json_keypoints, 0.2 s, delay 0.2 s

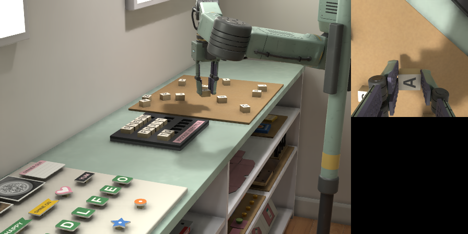R 589 188 80, 0 0 -100, 27 96 0, 29. Base. Camera -855 1239 547, 80 -52 -30, -54 -84 0
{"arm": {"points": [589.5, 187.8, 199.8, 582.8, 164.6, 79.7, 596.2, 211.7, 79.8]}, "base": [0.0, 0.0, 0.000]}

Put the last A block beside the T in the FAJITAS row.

{"arm": {"points": [572.0, 252.4, 198.9, 577.5, 244.1, 78.9, 566.2, 260.7, 79.0]}, "base": [-0.2, 0.2, 0.000]}
